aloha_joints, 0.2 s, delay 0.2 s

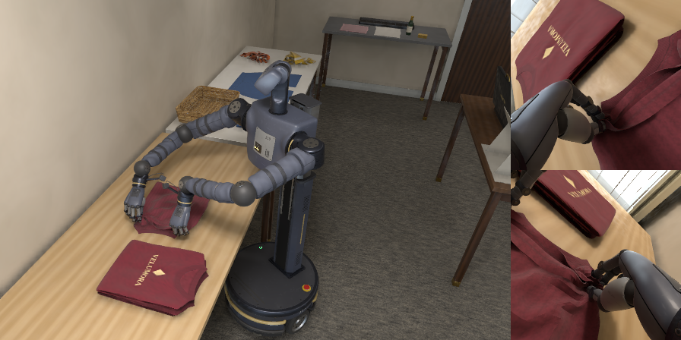R joints 45 47 -53 80 80 -43 -27, 621 -245 27, 10 9 -99, 73 67 14, 0, tips 18 44 122, 25 60 127, 4 58 127, -12 50 122, -27 52 109. L joints 80 0 -107 79 59 -81 114, 521 -63 26, -19 -9 -98, -87 -45 21, 1, tips 15 -36 125, 21 -52 126, 9 -52 127, -13 -47 121, -28 -49 109. Torso joints 700. Base. Camera 1151 1136 1254, -54 -62 -56, -77 64 4
[1.399, 0.007, -1.863, 1.377, 1.036, -1.418, 1.992, 0.01, 0.015, -0.036, 0.125, 0.021, -0.052, 0.126, 0.009, -0.052, 0.127, -0.013, -0.047, 0.121, -0.028, -0.049, 0.109, 0.781, 0.815, -0.928, 1.391, 1.391, -0.759, -0.469, 0.00, 0.018, 0.044, 0.122, 0.025, 0.060, 0.127, 0.004, 0.058, 0.127, -0.012, 0.050, 0.122, -0.027, 0.052, 0.109, 0.700, 0.000, 0.000, 0.000]

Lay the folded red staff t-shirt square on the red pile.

[1.399, 0.007, -1.863, 1.377, 1.036, -1.418, 1.992, 0.00, 0.020, -0.072, 0.106, 0.020, -0.033, 0.116, 0.005, -0.040, 0.119, -0.013, -0.047, 0.121, -0.027, -0.049, 0.109, 0.811, 0.811, -0.959, 1.379, 1.412, -0.756, -0.475, 0.38, 0.015, 0.018, 0.124, 0.021, 0.076, 0.125, 0.004, 0.075, 0.125, -0.013, 0.078, 0.122, -0.028, 0.079, 0.110, 0.700, 0.000, 0.000, 0.000]
